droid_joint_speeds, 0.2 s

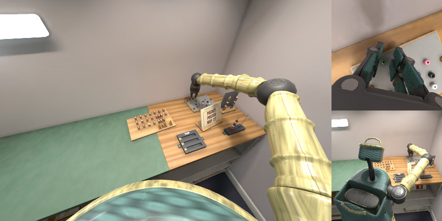R joints 98 20 62 64 87 57 -121, 1037 -133 61, 40 -8 -91, -18 -98 0, 24. Torso joints 666. Base. Camera 132 11 670, 73 10 -68, 14 -99 0

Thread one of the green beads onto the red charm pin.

[-0.11, 0.02, 0.08, 0.00, -0.13, -0.01, 0.05, 0.78, 0.001, 0.000, 0.000, 0.00]
